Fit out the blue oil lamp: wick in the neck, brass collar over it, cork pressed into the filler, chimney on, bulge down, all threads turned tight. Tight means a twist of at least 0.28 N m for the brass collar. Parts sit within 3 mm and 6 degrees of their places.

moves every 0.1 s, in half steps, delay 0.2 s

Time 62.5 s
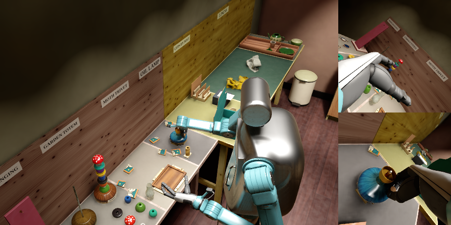C538 R516850633500600500531500595013t515533624i525559626m507563626e579801590 L498794488465493593593500535096t515512623i521394624m504394625e601804418

R500464500t500498500i500503500m500502500e502494514
R498448498t500495500i500507500m500506500
R496440494498496502500t500490500i500512500m500510500
R491436478496488506500t500485500i500515500m500514500
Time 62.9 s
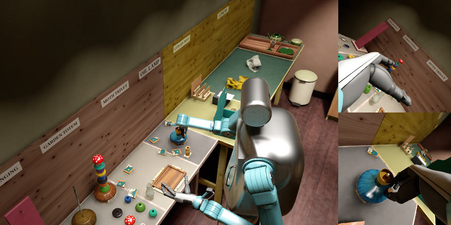C538 R516845633500600500532500595018t515530624i524562626m507565626e579801591 L498794488465493593593500535096t515512623i521394624m504394625e601804418

R481440457496478510500t500486500i500513500
R468458429493466516500
R457478405489458520500
R452492392487456522500e517516477
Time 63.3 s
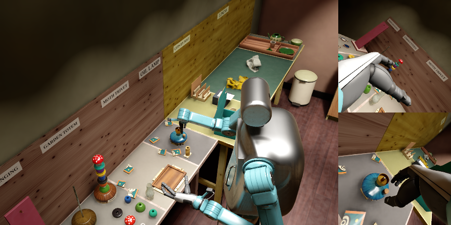C538 R513832626494600498520504598048t515516625i524578626m507579626e581800593 L498794488465493593593500535096t515512623i521394624m504394625e601804418

R450498390489456524500e515514478
R450502390489454524500e513514474
R450502390487454522500e509512474
R448502392487456522500e505510476
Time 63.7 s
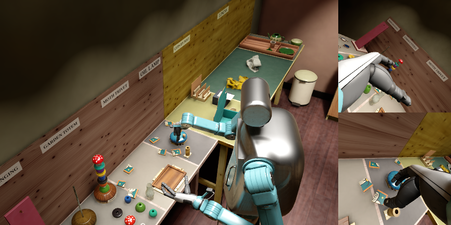C538 R502830603481597486487512598052t515513624i524580626m507580626e584803588 L498794488465493593593500535096t515512623i521394624m504394625e601804418

R448502392489456524500e503508478
R448502392489456524500e499508480
R450502392489456524500e495506482
R448502392487456524500e489504484
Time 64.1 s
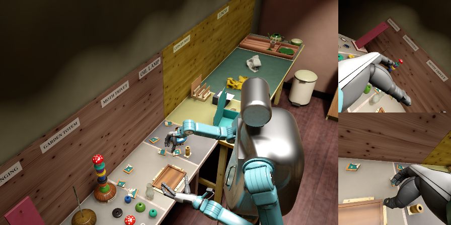C538 R491831580473592471454514588052t515513624i524580626m507580626e585805583 L498794488465493593593500536096t515512623i521394624m504394625e601804418

R448502392487454524500e480500485
R446502392489454524500e474498485
R446504394489456522500e466496485
R447502398489458522500e462494487
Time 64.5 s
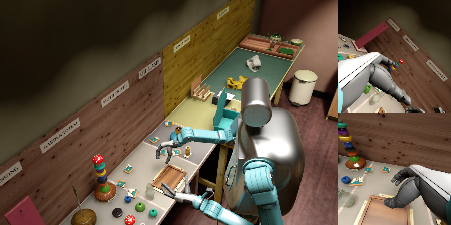C538 R480831556471584454426511567052t515513624i524580626m507580626e582806579 L498794488465493593593500536096t515512623i521394624m504394625e601804418

R453502408489462520500e460490491
R464502431491472516500
R476502453496480512500
R487502478498490506500
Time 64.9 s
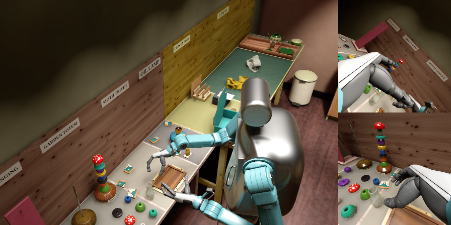C538 R470831535475576441409503542052t515513624i524580626m507580626e574805576 L498794488465493593593500536096t515512623i521394624m504394625e601804418

hold
hold
hold
hold
R494514490t501503500i500497500m500498500
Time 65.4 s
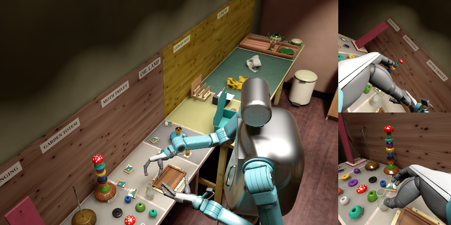C538 R468831530476575438407500536052t515513624i524580626m507580626e571804575 L498794488465493593593500535096t515512623i521394624m504394625e601804417

R491530478t501506499i499497499m500497499e486498492
R487542466t500503500i500498500m500498500e480496489
R485548463m500499500
R487540468
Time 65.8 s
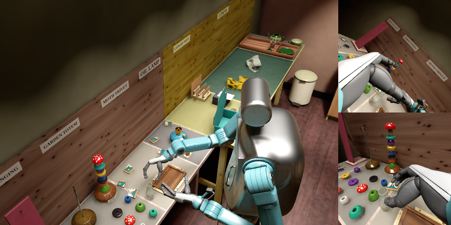C538 R467835527476575438407500536046t515517624i524577625m507578625e570804574 L498794488465493593593500535096t515512623i521394624m504394625e601804418

R491530476t500499500
R494514488
hold
hold
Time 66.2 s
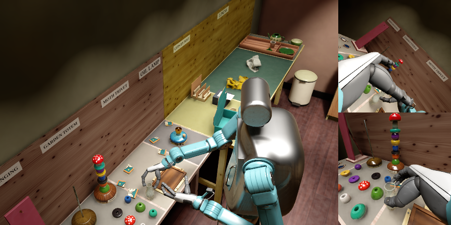C538 R464843521476575438407500536046t515516624i524578626m507578626e567804569 L498794488465493593593500536096t515512623i521394624m504394625e601804418

R500500500
hold
Rt500505500i500494500m500495500
R498502498
Rt500505500i500494500m500494500
R498502498t500504500i500493500m500494500
Rt500504500i500493500m500494500
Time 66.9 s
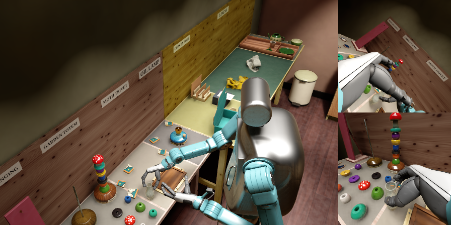C538 R464843521476575438407500536040t515519624i524574626m507574626e566804568 L498794488465493593593500535096t515512623i521394624m504394625e601804418

Rt500504500i500493500m500494500
Rt500504500i500493500m500494500
Rt500502499i499497499m500498499
Rt501509498i499496498m500497498
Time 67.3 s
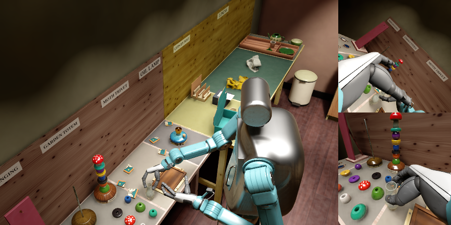C538 R464843521476575438407500536029t515523624i524566626m507568626e566804568 L498794488465493593593500535096t515512623i521394624m504394625e601804418

Rt501515496i498494497m500495497
R500490500t501517496i499493498m499494498
R500472500i499492498m499493498
R506454514500502500500e505498524
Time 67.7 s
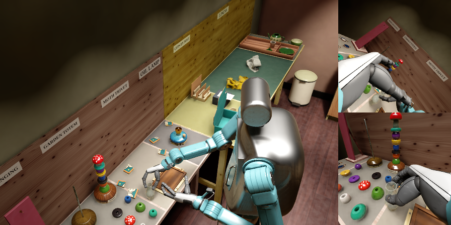C538 R464843521476575438407500536027t515524624i524565625m507566625e566804568 L498794488465493593593500535096t515512623i521394624m504394625e601804418

R517446539500508500500e517500539
R526448565500514500500e535504545
R533454585498518500500e546506546
R539464595500522500500e552504546
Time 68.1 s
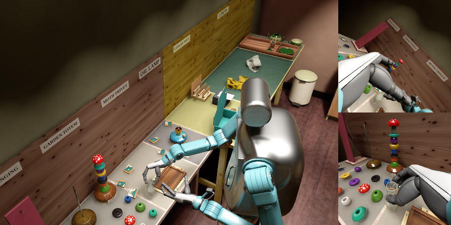C538 R465835524474575439408500538026t515524624i524564625m506566625e568804572 L498794487465493593593500535096t515512623i521394624m504394625e601804418

R541470599500522500500
R541476601500522500500
R541480603500522500500
R541480601500522500500
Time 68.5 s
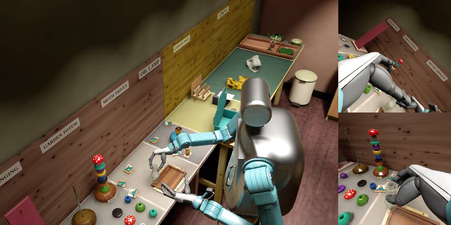C538 R472827543465575443414500552026t515524624i524564625m506566625e578804582 L498794488465493593594500535096t515512623i521394624m504394625e600804417

R541480601500522500500
R539480601500522500500
R539480603500522500500e549480544
R541480603500522498500
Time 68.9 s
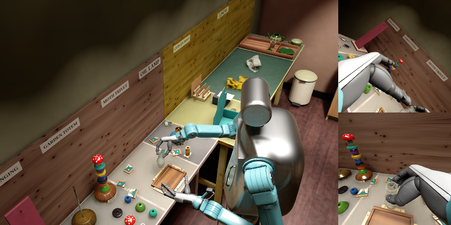C538 R480823565457574449424500565026t514524624i524564625m506566625e590803590 L498794488465493593594500535096t515512623i521394624m504394625e600804417

R541480601500522498500
R541480599500522500500
R541480601500522500500
R539480601500522500500
